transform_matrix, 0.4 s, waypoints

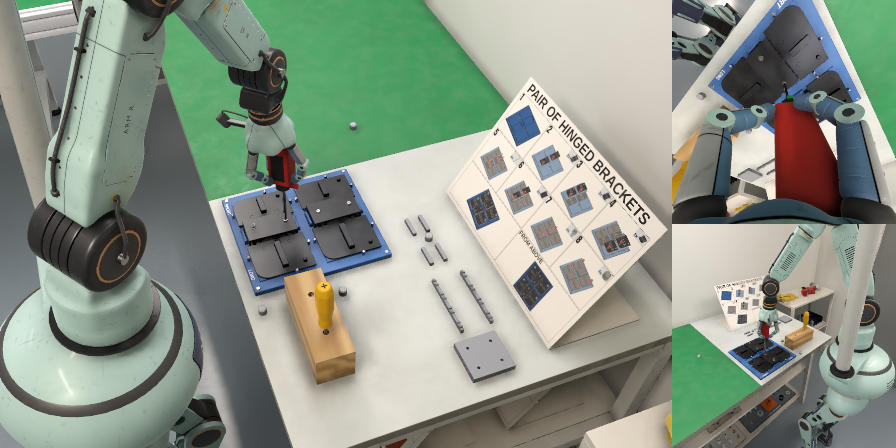R 320 220 962, 7 1 -100, 95 31 7, 36, tips 0 -19 144, 27 5 144, -24 21 146. Base. Camera 72 -754 1927, 24 63 -74, 93 -36 -1
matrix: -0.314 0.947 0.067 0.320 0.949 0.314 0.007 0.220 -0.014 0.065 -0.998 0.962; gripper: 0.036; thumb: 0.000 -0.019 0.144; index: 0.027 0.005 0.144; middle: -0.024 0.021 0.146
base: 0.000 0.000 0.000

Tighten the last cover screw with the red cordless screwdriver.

matrix: -0.562 0.825 0.050 0.319 0.827 0.562 0.022 0.218 -0.010 0.054 -0.998 0.965; gripper: 0.020; thumb: 0.000 -0.011 0.141; index: -0.013 0.010 0.126; middle: 0.006 -0.009 0.124
